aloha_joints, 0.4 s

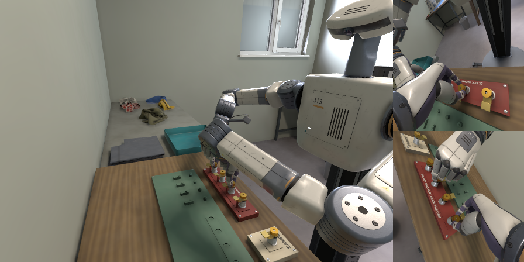R joints 53 72 -60 134 63 -60 26, 429 -203 62, 0 0 -100, 80 60 0, 7, tips 15 32 124, 16 62 125, 7 45 62, -10 42 56, -22 42 51. L joints 67 10 -68 85 101 -94 -70, 430 -62 64, 0 0 -100, 80 60 0, 7, tips 16 -31 124, 16 -61 126, 7 -45 63, -10 -43 56, -22 -42 51. Torso joints 658. Base. Camera 740 439 457, -32 -88 -35, -94 34 0
[1.175, 0.182, -1.179, 1.491, 1.764, -1.636, -1.222, 0.07, 0.016, -0.031, 0.124, 0.016, -0.061, 0.126, 0.007, -0.045, 0.063, -0.010, -0.043, 0.056, -0.022, -0.042, 0.051, 0.926, 1.250, -1.053, 2.343, 1.093, -1.040, 0.455, 0.07, 0.015, 0.032, 0.124, 0.016, 0.062, 0.125, 0.007, 0.045, 0.062, -0.010, 0.042, 0.056, -0.022, 0.042, 0.051, 0.658, 0.000, 0.000, 0.000]

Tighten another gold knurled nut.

[1.115, 0.310, -1.150, 1.708, 1.590, -1.395, -0.727, 0.14, 0.016, -0.027, 0.125, 0.015, -0.066, 0.126, 0.007, -0.044, 0.064, -0.010, -0.042, 0.056, -0.022, -0.042, 0.052, 0.965, 1.227, -1.054, 2.175, 1.552, -1.009, -0.298, 0.13, 0.015, 0.028, 0.124, 0.015, 0.066, 0.126, 0.007, 0.045, 0.063, -0.010, 0.042, 0.056, -0.021, 0.041, 0.052, 0.658, 0.000, 0.000, 0.000]
